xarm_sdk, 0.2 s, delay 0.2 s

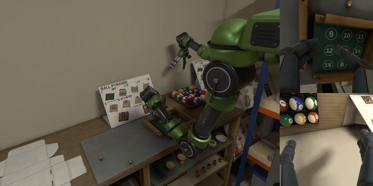R 832 -214 288, 16 31 -94, -10 95 30, 126, tips 0 -75 146, 12 74 147, -12 74 147. L 567 164 112, 26 -16 -95, 1 -99 17, 30, tips 0 24 145, 12 -23 147, -12 -23 147. Base. Camera -251 716 741, 80 -42 -43, -49 -87 -8
right.set_servo_cartesian([831.8, -214.1, 288.3, 162.3, 10.6, -177.1])
right.set_gripper_position(850)
right.move_thumb(0.0, -74.9, 145.6)
right.move_index(11.5, 73.7, 146.7)
right.move_middle(-11.5, 73.7, 146.7)
left.set_servo_cartesian([567.0, 163.8, 111.7, 169.8, -14.8, 3.2])
left.set_gripper_position(200)
left.move_thumb(0.0, 23.9, 145.1)
left.move_index(11.5, -23.1, 146.9)
left.move_middle(-11.5, -22.7, 146.8)
base.move(0.0, 0.0, 0.0)

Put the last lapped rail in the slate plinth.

right.set_servo_cartesian([831.8, -213.3, 288.4, 162.3, 10.7, -177.0])
right.move_middle(-11.5, 73.6, 146.8)
left.set_servo_cartesian([575.7, 222.4, 73.6, 165.7, -14.6, 4.2])
left.set_gripper_position(201)
left.move_thumb(0.0, 24.1, 145.1)
left.move_index(11.5, -23.2, 146.8)
left.move_middle(-11.5, -23.3, 146.8)
base.move(0.1, 0.2, 0.0)
